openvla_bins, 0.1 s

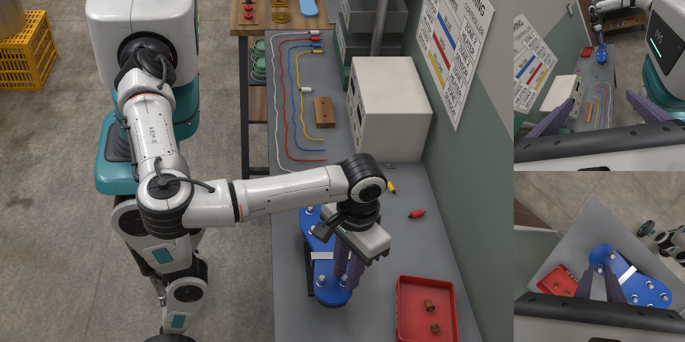R 167 198 1039, 1 72 69, -54 -58 61, 25. L 23 -468 1364, 24 97 -7, -97 23 -8, 128. Base. Camera 956, 0 -73 -69

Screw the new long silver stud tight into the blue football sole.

128 124 123 124 128 125 56 128 128 128 128 128 128 255 128 128 128
